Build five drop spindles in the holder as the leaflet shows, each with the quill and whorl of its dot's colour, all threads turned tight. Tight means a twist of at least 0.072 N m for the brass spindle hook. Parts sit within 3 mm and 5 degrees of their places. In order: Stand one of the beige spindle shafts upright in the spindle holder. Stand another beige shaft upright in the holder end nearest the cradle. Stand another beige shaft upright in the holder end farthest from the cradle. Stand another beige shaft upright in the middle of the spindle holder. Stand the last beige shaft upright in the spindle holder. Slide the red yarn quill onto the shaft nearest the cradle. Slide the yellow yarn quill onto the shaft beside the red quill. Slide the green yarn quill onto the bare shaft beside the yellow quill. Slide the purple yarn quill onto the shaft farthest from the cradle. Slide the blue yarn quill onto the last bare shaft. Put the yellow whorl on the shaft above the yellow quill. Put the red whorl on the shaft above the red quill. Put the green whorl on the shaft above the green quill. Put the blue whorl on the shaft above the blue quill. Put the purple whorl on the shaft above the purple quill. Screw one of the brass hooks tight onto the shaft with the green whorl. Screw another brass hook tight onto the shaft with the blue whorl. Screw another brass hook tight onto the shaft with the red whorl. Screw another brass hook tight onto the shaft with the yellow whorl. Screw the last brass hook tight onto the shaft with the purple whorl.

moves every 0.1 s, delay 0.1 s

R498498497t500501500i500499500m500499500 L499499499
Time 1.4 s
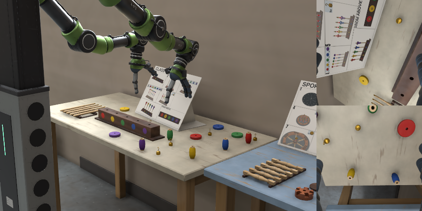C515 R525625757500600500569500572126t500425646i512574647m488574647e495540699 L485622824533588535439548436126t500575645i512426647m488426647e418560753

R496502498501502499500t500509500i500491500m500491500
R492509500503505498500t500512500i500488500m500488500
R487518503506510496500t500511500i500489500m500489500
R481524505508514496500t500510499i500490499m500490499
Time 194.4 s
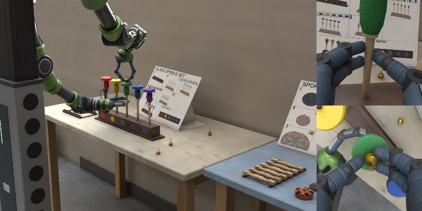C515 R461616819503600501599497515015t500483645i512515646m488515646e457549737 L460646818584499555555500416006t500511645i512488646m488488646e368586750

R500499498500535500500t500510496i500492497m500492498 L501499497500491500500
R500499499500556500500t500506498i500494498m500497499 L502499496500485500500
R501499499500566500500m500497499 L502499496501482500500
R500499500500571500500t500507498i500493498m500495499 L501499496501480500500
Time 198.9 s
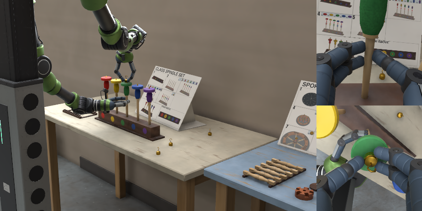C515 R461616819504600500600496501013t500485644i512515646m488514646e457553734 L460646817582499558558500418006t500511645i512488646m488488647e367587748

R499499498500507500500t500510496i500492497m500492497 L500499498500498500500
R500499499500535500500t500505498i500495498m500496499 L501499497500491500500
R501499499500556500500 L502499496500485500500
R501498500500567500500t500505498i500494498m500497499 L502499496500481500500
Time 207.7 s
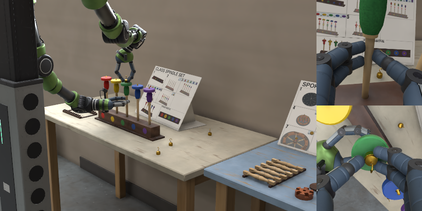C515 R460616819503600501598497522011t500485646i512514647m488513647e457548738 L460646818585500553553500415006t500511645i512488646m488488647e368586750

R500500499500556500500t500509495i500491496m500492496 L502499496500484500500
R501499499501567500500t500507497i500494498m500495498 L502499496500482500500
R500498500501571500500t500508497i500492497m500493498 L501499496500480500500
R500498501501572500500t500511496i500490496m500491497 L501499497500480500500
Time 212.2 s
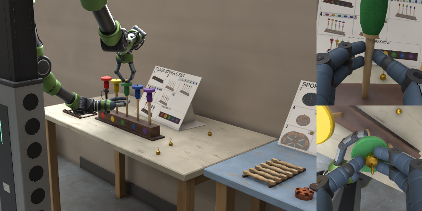C515 R461617819504600500600496492013t500485644i512515646m488515646e457554733 L460646817580499559560500420006t500511645i512488646m488488646e367587748

R499498498500492501500t500510496i500492497m500492497 L500499499500502500500
R499498499500522500500 L501499497500494500500
R500499499500546500500t500506498i500493498m500495499 L502499496500487500500
R501498499500562500500m500495499 L502499496500483500500
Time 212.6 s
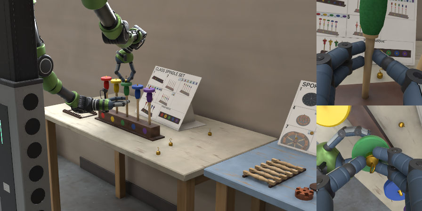C515 R460617819503600501599497513008t500488644i512513646m488513645e457550736 L460646818584499555555500416006t500511645i512488646m488488646e368587750

R501498499500569500500 L501499496500481500500
R500499500501572500500t500507497i500493497m500493497 L501499497500480500500
R500499500501571500500t500509496i500492497m500493497 L501499497500480500500
R500499501501568500500t500510496i500491497m500492497 L502499497500481500500
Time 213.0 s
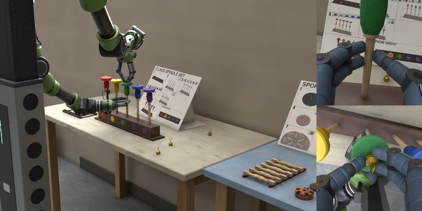C515 R461617819503600497580496440008t500487644i512512646m488513646e455563725 L460646817570500571571500430006t500511645i512488646m488488646e365587743

R501499500501555500500t500505498i500496499m500496499 L501500497500485500500
R500499500501536500500t500499500i500501500m500501500 L501500498500490500500
R500499499501508500500t500498500i500502500m500502500 L500500499500498500500
R499499499500479500500t500497500i500502500m500502500 L499499499500506500500
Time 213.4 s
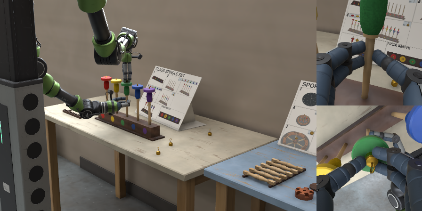C515 R461617819500600496524496403009t500487644i512513646m488513646e450568719 L460646817555499583583500445006t500511645i512488646m488488646e365587741

R499499498500454499500 L498499500500513500500
R498499498500438500500t500499500m500501500 L498499501500517500500
R498499497501430500500 L498499501500519500500
R499498498501427501500i500501500m500501500 L498500501500520500500
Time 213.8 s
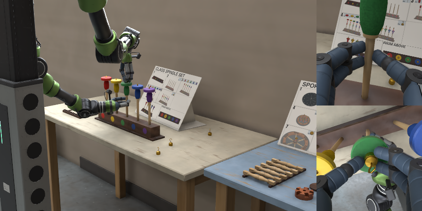C515 R461617819503600497560495420014t500484644i512515646m488515646e453566722 L460646817564499577577500436006t500511645i512488646m488488646e365587742

R499498498500429501500 L498500501500520500500
R499498498500433501500t500499501 L499499501500519500500
R499498497500445501500t500501501i500497500m500496500 L498499500500515500500
R498498497500463501500t500502501 L499499500500510500500
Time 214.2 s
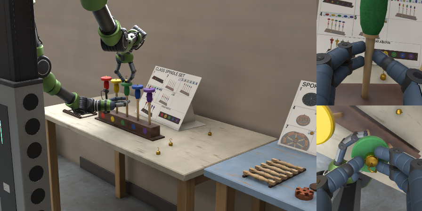C515 R461617819504600500600496492015t500484644i512516646m488516646e457554733 L460646817580499559559500420006t500511645i512488646m488488646e367587748

R499498497500492501500t500499500i500500501m500501500 L500499498500502500500
R500499498500522500500t500502499i500498499m500499499 L501499497500494500500
R501500499500547500500t500506497i500495498m500496498 L502499496500487500500
R501499499500562500500t500509496i500492496m500492497 L502499496500483500500
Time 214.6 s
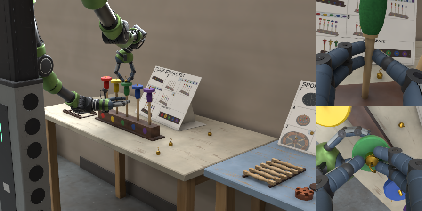C515 R460617819503600501599497513013t500485645i512514647m488515646e457550736 L460646818584499555555500416006t500511645i512488646m488488646e368586750

R500499500500570500500t500509496i500493497m500491497 L502499497500481500500
R500499500501572500500t500509496i500493497m500491496 L501499497500480500500
R500498500501571500500m500491497 L501499497500480500500
R500498500501567500500t500509497 L501499497500481500500
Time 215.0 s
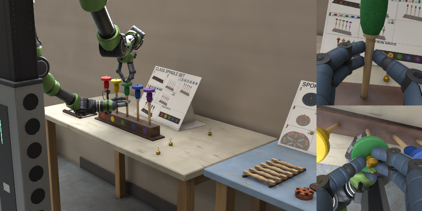C515 R461617819503600497580496440008t500488643i512511645m488514646e455562725 L460646817570499571571500430006t500511645i512488646m488488646e365587743

R500498500501555500500t500504499i500497499m500496499 L501500497500485500500
R500499500501536500500t500499500i500501500m500501500 L501500498500490501500
R500499500501519499500t500498500i500502500m500501500
hold
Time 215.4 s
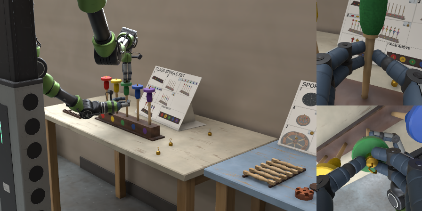C515 R461617819500600496524496403009t500487644i512512645m488514646e450568719 L460646817555499583583500445006t500511645i512488646m488488646e365587741

hold
hold
hold
Rt500501500i500499500m500499499
R500499499500497500500 L500499499500501500500
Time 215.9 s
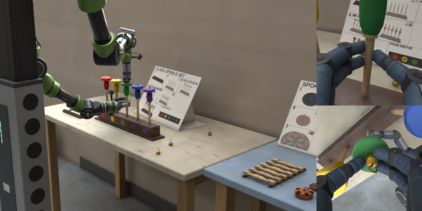C515 R461617819501600497517497402012t500486643i512514645m488516646e450569719 L460646817554500584584501446006t500511645i512488646m488488646e364588741

R500499498500481501500 L500499499500505499500
R499499498500461501500 L499499500500510499500
R499499497500443501500 L499499500500515500500
R498499498501433501500i500498499 L498499501500518500500
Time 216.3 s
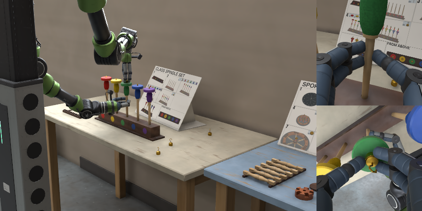C515 R461617819501600496536496407011t500486644i512514646m488515645e451568720 L460646817558499581581500442006t500511645i512488646m488488646e365587741

R498499498501429501500t500501499 L498499501500520500500
R498498498501428501500 L498500501500520500500
R499498497500431501500 L499500501500519501500
R499497497500437501500t500497502i500501501m500501501 L499500501500517501500
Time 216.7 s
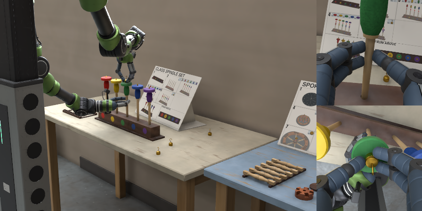C515 R461617819503600498593496462011t500486643i512513645m488515645e456559728 L460646817575499566566500425006t500511645i512488646m488488646e366587745

R499497497500454501500t500502500i500497500m500497500 L499499500500513500500
Rt500507498i500493498m500493498
R500499498500508500500t500510496i500492497m500492497 L500499498500498500500
R500499499500535500500t500504498i500496498m500496498 L501499497500490500500
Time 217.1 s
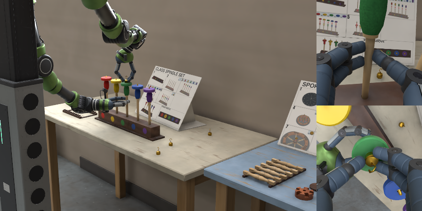C515 R460617819503600500598497521010t500487644i512513646m488514646e458548738 L460646817585499553553500415006t500511645i512488646m488488646e369586750

R501499499500556500500t500505498i500495498m500494498 L502499496500484500500
R501499499500567500500 L502499496500482500500
R500499499501571500500t500506498 L502499496500481500500
R500499500501572500500t500507498i500494498m500493498 L502499497500480500500
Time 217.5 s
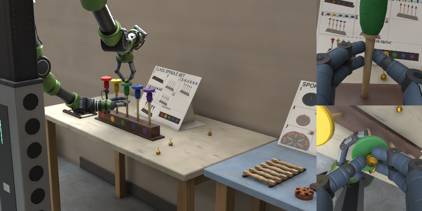C515 R461617819503600498595496468008t500488643i512512645m488514646e456558730 L460646817576499565565500424006t500511645i512488646m488488646e366587745

R500499500501569500500t500508497i500493498m500492497 L502499497500481500500
R500499500501563500500t500507498i500494498m500493498 L502499498500483500500
R500499500501546500500t500502499i500498499m500498499 L501500498500488500500
Rt500499500i500501500m500501500
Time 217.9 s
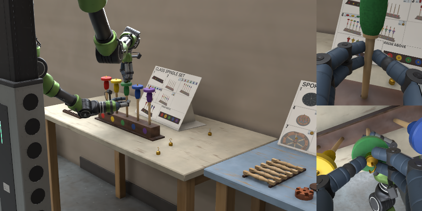C515 R461617819501600496541496409008t500488643i512512645m488514646e452567720 L460646817559499581581500441006t500511645i512488646m488488646e364587741

R500500499501493499500t500498500i500502500m500502500 L500499499500502500500
R499500498500465499500 L500499500500509500500
R499499498500444499500 L499499501500515500500
R498499498500433500500 L499499501500519500500
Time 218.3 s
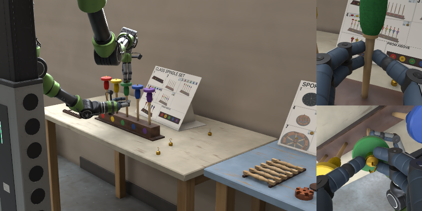C515 R461617819501600497536497407012t500486644i512514646m488516646e451568719 L460646817558500582582500442006t500511645i512488646m488488646e364587741

R499499498500429501500 L498499501500520500500
R499499498500428501500i500498499 L498499501500520500500
R499498497500431501500 L498499501500519500500
R499498497500437501500t500500502i500501501m500498501 L498500501500517500500
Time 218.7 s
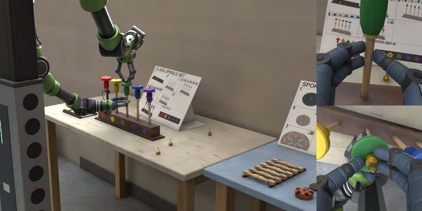C515 R461617819504600498593496462013t500486644i512515646m488516646e456559728 L460646817575499566566500425006t500511645i512488646m488488646e366587745

R499498497500454501500t500501502i500502501m500497501 L499500500500513500500
R499498497500475501500t500497501m500501500
R499498498500505501500t500504498i500496499m500496498 L500499498500499501500
R500499499500529500500t500508496i500491497m500493497 L501499497500492501500
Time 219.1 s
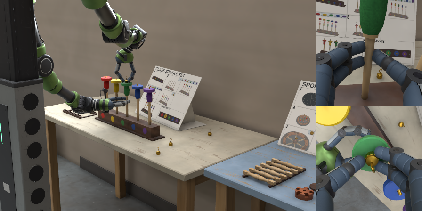C515 R460617819503600500598497521013t500485645i512516646m488515647e458547738 L460646818585499553553500415006t500511645i512488646m488488646e369586751

R500499499500548500500t500513494i500488496m500490496 L501499496500486500500
R500499499500557500500t500508497i500492498m500492498 L502499496500484500500
R500499500501561500500i500493498 L502499497500483500500
R501499500501562500500t500507497i500492497m500492497 L502499497500483500500
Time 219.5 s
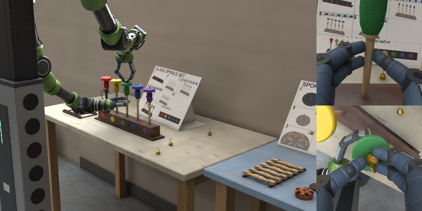C515 R460617819503600498597497477008t500488643i512513646m488513646e457557731 L460646817577500563563500423006t500511645i512488646m488488646e366587746

R500499500501559500500t500509496i500491496m500491496 L501499497500484500500
R500499500501554500500t500507497i500493497m500493497 L501499497500485500500
R500499500501539500500t500502499i500498499m500498499 L500499498500489500500
R500500499501523500500t500499500i500501500m500501500 L500500498
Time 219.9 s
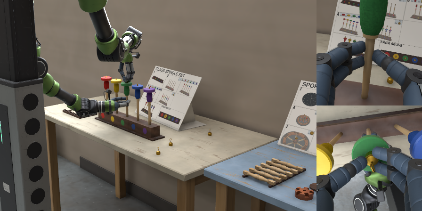C515 R461617819501600497558497419007t500489643i512513646m488513646e453566722 L460646817564500577577500436006t500511645i512488646m488488646e365587742

R500500499500510500500t500497500i500502500m500502500
Rt500497500i500502500m500502500 Lm500512495
hold
Ri500501500
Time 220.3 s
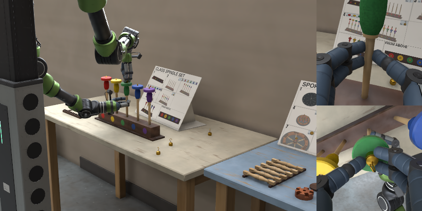C515 R461617819501600497540497408012t500486643i512515646m488515646e452568720 L460646817560500580580500440006t500511645i512488646m488488646e364587741

Rt500501500
R500499498500497500500t500499500i500503500m500502500 Lt500486493i500511495m500513494
R499499498500483500500i500502500 Lt500485493i500512495m500514494
R499499497501466499500
R499499498501451500500t500497501i500501500m500502500 Lt500484492i500513494m500515493
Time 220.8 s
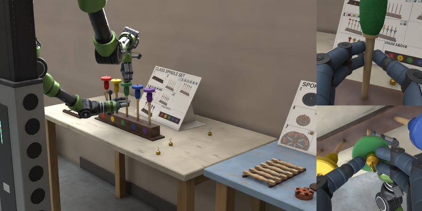C515 R461617819501600497545497411015t500485643i512517646m488517646e452567720 L460646817560500580580500440006t500511645i512488646m488488646e364587741

R499499498501443500500t500496502i500502500 L500499499
R499499498500440500500t500496502
R499499498500439500500 Lt500483492i500514494m500516493
R499498497500441501500t500498501 Lt500482491i500515493m500517492
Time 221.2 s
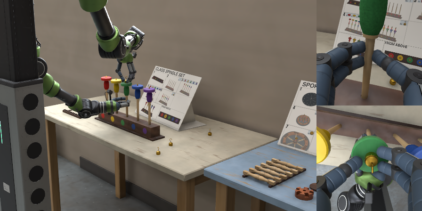C515 R461617819503600499589496454020t500481645i512519646m488519646e455561727 L460646817560500580580500440006t500511645i512488646m488488646e364588741

R499498497500446501500 Lt500481491
R499498497500461501500
R500498498500477501500
R500499498500490500500
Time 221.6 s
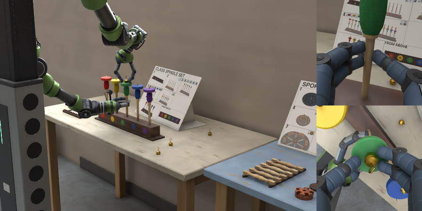C515 R460617818503600501598497517022t500480646i512519646m488519646e457549737 L460646817560500580580500440006t500511645i512488646m488488646e364588741

hold
Rm500501500
R500498498500500500500
hold
hold
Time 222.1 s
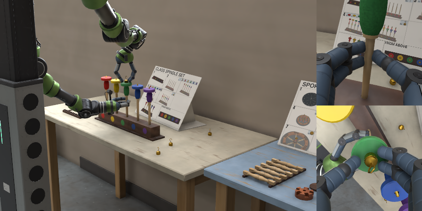C515 R460617818503600501597497526023t500480646i512519646m488519646e458547738 L460646817560500580580500440006t500511645i512488646m488488646e364588741

R499499498t500504500i500497500m500497500
R499500497500501500500t500505500i500496500m500496500
R499500497499504500500t500505500
R499499498500510500500t500505500i500496500m500496500
R500499499500520499500t500505500i500496500m500496500
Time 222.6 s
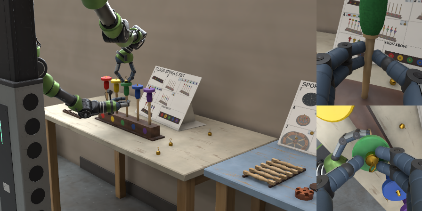C515 R460617818502600500597497523015t500484646i512516646m488516646e457547738 L460646817560500580580500440006t500511645i512488646m488488646e364588741

R500499499500530499500i500496500m500496500
R500499499500539500500t500501499i500499500m500499500
R500499499500545500500t500506497i500496498m500496498
R500500499501548500500t500512494i500493497m500492497
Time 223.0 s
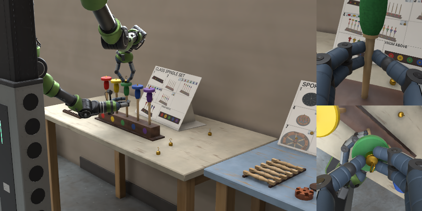C515 R460617818503600499599497487011t500487646i512514647m488515647e457554733 L460646817560500580580500440006t500511645i512488646m488488646e364588741

R500499499501549500500t500515493i500491496m500489495
R500499500501549500500
R501499500500548500500i500491497m500488496
R501499500500548500500t500512495
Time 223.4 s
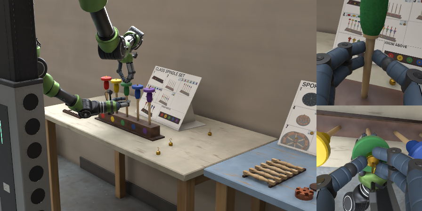C515 R461617819503600498575496434007t500489644i512512646m488514646e454563724 L461646817560500580580500440006t500511645i512488646m488488646e364588741

R501499499501547500500
R500499499501542500500
R500498499501535500500
R499499499500522500500
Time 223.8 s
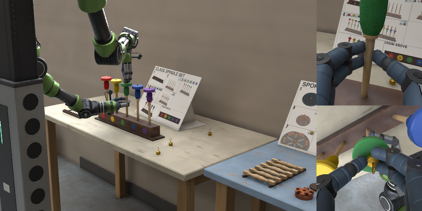C515 R461617819501600497531497405007t500489644i512511646m488515647e451568719 L460646817560500580580500440005t500511645i512488646m488488646e364588741

R500499499
Ri500494497m500487494
Li500516493m500519491
hold
hold
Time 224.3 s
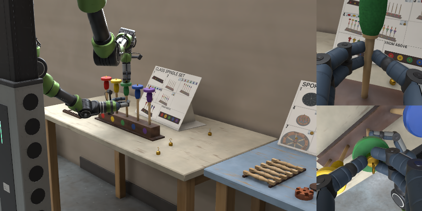C515 R461617819500600497517497402006t500489644i512511645m488515646e450569718 L460646817560500580580500440005t500511645i512488646m488488646e364588741

hold
R499499498
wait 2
Rt500506498i500497499m500493498
Rt500499500i500499500m500499500
Rt500499500i500501500m500501500
Rt500498500i500503500m500503500
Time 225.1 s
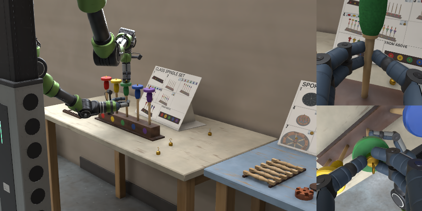C515 R461617819500600497517497402008t500488645i512511646m488515647e450569718 L460646817560500580580500440005t500511645i512488646m488488646e364588741

Rt500498500
Ri500503500
hold
Rm500499500
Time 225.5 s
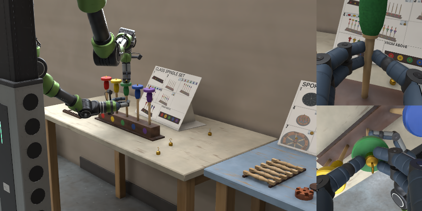C515 R461617819500600497517497402014t500485645i512514646m488518647e450569718 L460646817560500580580500440005t500511645i512488646m488488646e364588741

R499499498500489500500 Lt500478488i500519491m500521489
R499499498500470500500 Lt500477488i500520491m500522489
R499498498501455500500t500504501i500497501m500495500
R499498498501452500500t500499501m500495500
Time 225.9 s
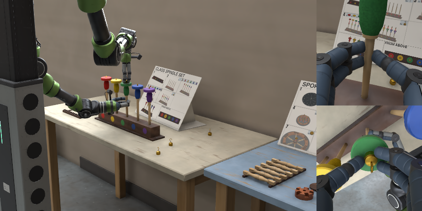C515 R460617819501600496529496404014t500485645i512515646m488517647e451569719 L460646817560500580580500440005t500511645i512488646m488488646e364588741

R499498498501464501500t500499500i500497501m500495500
R499499499501483501500t500506498i500497499m500497499
R500499499500507500500t500514494i500491496m500492496
R500499499500528500500t500517493i500489495m500490495
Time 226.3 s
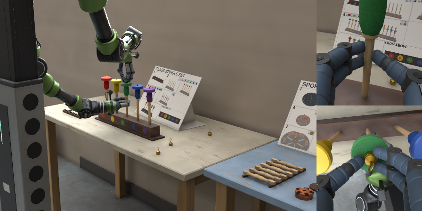C515 R460617819502600498568497427011t500485646i512514647m488513647e453566722 L460646817560500580580500440005t500510645i512488646m488488646e364587741

R501499499500541500500t500516492i500487494m500488495
R501498499501545500500t500515493m500490496
R501498500501536500500t500507497i500493498m500495498
R500498500501521500500t500499500i500501500m500499500
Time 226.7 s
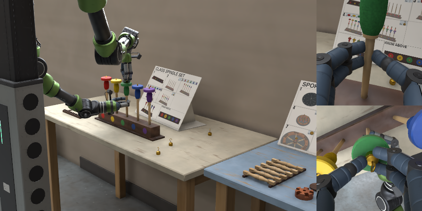C515 R461617819501600497535497406006t500489644i512513646m488511646e451569719 L461646817560500580580500440005t500511645i512488646m488488646e364588741

Rt500498500i500502500m500501499
Rt500497500i500504500m500501499
R500500498t500497500i500504500m500503499
Rm500503500
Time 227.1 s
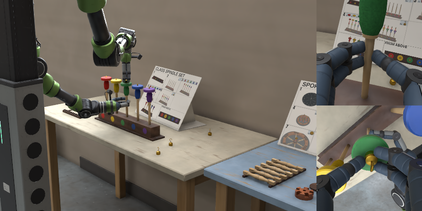C515 R461617819500600498517498401011t500486645i512515646m488513646e450569718 L460646817560500580580500440005t500510645i512488646m488488646e364587741

Rt500498500m500502500
Rt500498500m500501501
Rt500498501m500501501
R500499499t500498501m500502501
Lt500488495i500511496m500512495
Rt500499500 Lt500501500i500501500m500501500
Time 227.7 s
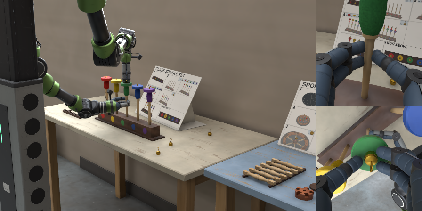C515 R461617819500600498517498402018t500482645i512518647m488517646e450569718 L460646817560500580580500440005t500510645i512488646m488488646e364588741

R500499499 Lt500502500i500499500m500499500
Lt500502500i500497500m500497500
Lt500502500i500496500m500496500
Lt500508500i500492500m500492500
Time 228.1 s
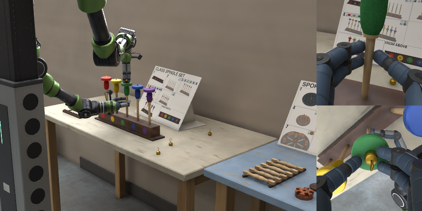C515 R461617819500600498517498402020t500481645i512518647m488518646e450569718 L460646817560500580580500440010t500513645i512486646m488486647e364588741

Lt500509500
hold
hold
hold
